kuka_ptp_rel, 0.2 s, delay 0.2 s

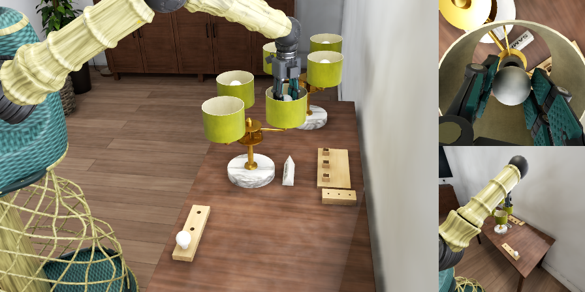R joints 127 30 26 81 -45 -60 -66, 868 -345 320, 0 1 -100, 100 -6 0, 42. Torso joints 688. Base. Camera 144 -1369 937, 35 77 -53, 89 -46 -7

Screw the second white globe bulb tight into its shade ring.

PTP_REL {A1 1.30, A2 -3.38, A3 -4.94, A4 0.17, A5 6.19, A6 2.46, A7 21.28}
GRIP(39.2)
